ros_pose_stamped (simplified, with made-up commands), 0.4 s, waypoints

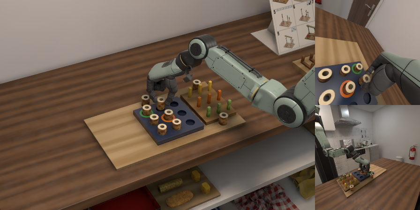R 636 238 70, 0 0 -100, 78 63 0, 12, tips 20 32 149, 21 75 150, 8 53 81, -13 50 72. Camera -551 975 1174, 66 -41 -63, -50 -87 3
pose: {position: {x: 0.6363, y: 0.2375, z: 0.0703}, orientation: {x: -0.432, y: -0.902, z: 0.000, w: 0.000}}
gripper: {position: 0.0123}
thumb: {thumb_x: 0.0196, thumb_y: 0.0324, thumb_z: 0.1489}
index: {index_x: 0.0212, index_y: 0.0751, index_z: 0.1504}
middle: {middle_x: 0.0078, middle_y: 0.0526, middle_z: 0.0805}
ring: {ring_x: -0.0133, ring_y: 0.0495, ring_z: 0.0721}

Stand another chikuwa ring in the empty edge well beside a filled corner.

pose: {position: {x: 0.6369, y: 0.2377, z: 0.0676}, orientation: {x: -0.435, y: -0.900, z: -0.001, w: 0.000}}
gripper: {position: 0.0000}
thumb: {thumb_x: 0.0202, thumb_y: 0.0383, thumb_z: 0.1478}
index: {index_x: 0.0218, index_y: 0.0701, index_z: 0.1490}
middle: {middle_x: 0.0077, middle_y: 0.0525, middle_z: 0.0804}
ring: {ring_x: -0.0133, ring_y: 0.0496, ring_z: 0.0720}
